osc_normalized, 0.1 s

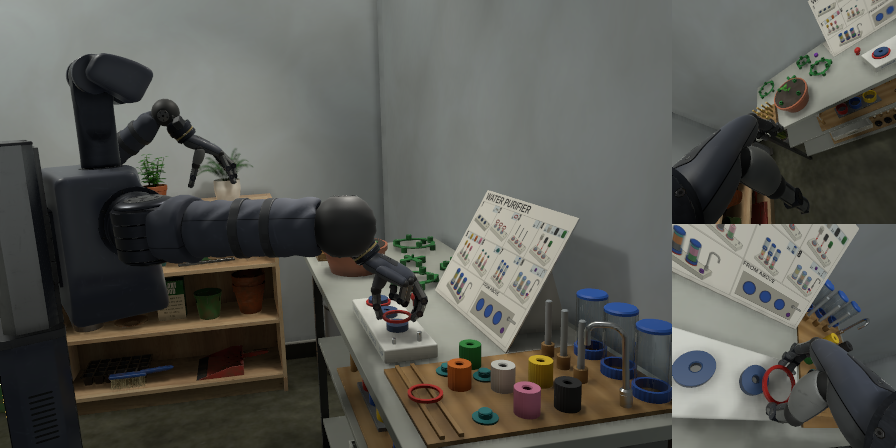R 538 -270 78, 0 0 -100, 75 -66 0, 53, tips 15 11 124, 24 78 125, 6 79 125, -10 43 56, -22 42 51. L 404 378 313, 0 0 -100, -98 18 0, 96, tips 15 12 123, 21 -106 124, 4 -106 125, -13 -107 122, -28 -104 102. Base. Camera -161 -1180 502, 51 83 -20, 84 -53 -5

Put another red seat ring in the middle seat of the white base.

[0.063, 0.129, -0.008, -0.004, 0.003, 0.019, 0.20, 0.000, 0.000, 0.000, 0.000, 0.000, 0.000, 0.000, 0.000, 0.000, 0.000, 0.000, 0.000, 0.000, 0.000, 0.000, 0.000, 0.000, 0.000, 0.000, 0.000, 0.000, -1.00, 0.000, 0.000, 0.000, 0.000, 0.000, 0.000, 0.000, 0.000, 0.000, 0.000, 0.000, 0.000, 0.000, 0.000, 0.000, 0.000, 0.000, 0.000]
